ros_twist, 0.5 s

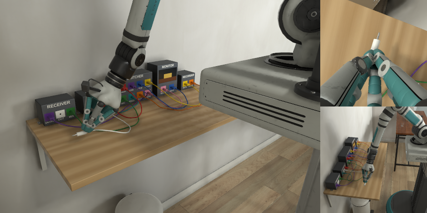R 485 335 1000, 16 53 -83, 83 -53 -19, 0, tips 0 -6 150, 7 -2 151, 7 7 152, -2 7 150, -7 -1 150. Base. Camera -161 588 1336, 71 -59 -38, -63 -77 1

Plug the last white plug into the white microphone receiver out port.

twist: {linear: {x: 0.096, y: 0.008, z: 0.002}, angular: {x: -0.19, y: 0.06, z: -0.87}}
gripper: {position: 0.081}
thumb: {thumb_x: 0.000, thumb_y: 0.000, thumb_z: 0.000}
index: {index_x: 0.000, index_y: 0.000, index_z: 0.000}
middle: {middle_x: 0.000, middle_y: 0.000, middle_z: 0.000}
ring: {ring_x: 0.000, ring_y: 0.000, ring_z: 0.000}
little: {little_x: 0.000, little_y: 0.000, little_z: 0.000}
cmd_vel: {linear: {x: 0.000, y: 0.000}, angular: {z: 0.000}}
